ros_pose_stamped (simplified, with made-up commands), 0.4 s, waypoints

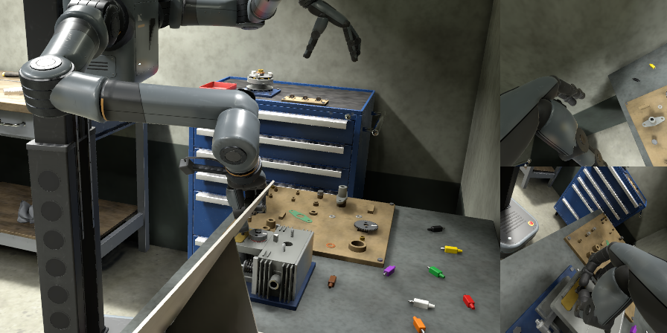R 448 -485 84, 14 -7 -99, 3 100 -6, 0, tips 17 34 107, 25 55 109, 6 45 63, -13 42 57. L 606 -12 363, 0 0 -100, -100 0 0, 96, tips 17 13 122, 29 -106 123, 6 -107 125, -18 -107 121. Base. Camera 523 -1417 522, -7 95 -32, 99 9 4
right_pose: {position: {x: 0.4476, y: -0.4847, z: 0.0844}, orientation: {x: 0.015, y: 0.997, z: -0.032, w: 0.071}}
right_gripper: {position: 0.0000}
right_thumb: {thumb_x: 0.0172, thumb_y: 0.0345, thumb_z: 0.1074}
right_index: {index_x: 0.0246, index_y: 0.0549, index_z: 0.1088}
right_middle: {middle_x: 0.0056, middle_y: 0.0449, middle_z: 0.0629}
right_ring: {ring_x: -0.0135, ring_y: 0.0422, ring_z: 0.0568}
left_pose: {position: {x: 0.6063, y: -0.0124, z: 0.3628}, orientation: {x: 0.707, y: -0.707, z: -0.001, w: 0.000}}
left_gripper: {position: 0.0960}
left_thumb: {thumb_x: 0.0169, thumb_y: 0.0126, thumb_z: 0.1220}
left_index: {index_x: 0.0291, index_y: -0.1060, index_z: 0.1235}
left_middle: {middle_x: 0.0056, middle_y: -0.1069, middle_z: 0.1246}
left_ring: {ring_x: -0.0180, ring_y: -0.1070, ring_z: 0.1210}
base: {forward: 0.0000, left: 0.0000, turn_left: 0.000}

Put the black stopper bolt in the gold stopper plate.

right_pose: {position: {x: 0.4471, y: -0.4840, z: 0.0823}, orientation: {x: 0.015, y: 0.997, z: -0.032, w: 0.071}}
right_thumb: {thumb_x: 0.0183, thumb_y: 0.0405, thumb_z: 0.1045}
right_index: {index_x: 0.0247, index_y: 0.0496, index_z: 0.1056}
right_middle: {middle_x: 0.0056, middle_y: 0.0450, middle_z: 0.0628}
right_ring: {ring_x: -0.0133, ring_y: 0.0414, ring_z: 0.0575}
left_pose: {position: {x: 0.6061, y: -0.0123, z: 0.3630}, orientation: {x: 0.707, y: -0.707, z: 0.000, w: 0.000}}
